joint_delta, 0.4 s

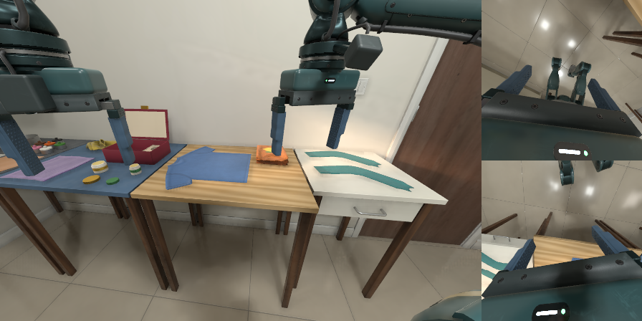R joints 156 43 -120 101 -43 102 -130, 354 -218 1115, 0 0 -100, 0 100 0, 110. L joints 148 31 -115 92 -43 98 -127, 388 145 1114, 0 0 -100, 0 -100 0, 110. Torso joints 261. Base. Head -16 26. Camera 116 -26 1221, 86 -24 -44, -27 -96 0

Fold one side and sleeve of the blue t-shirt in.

R499499500499500500500500 L499500500499500500499500 B557531462
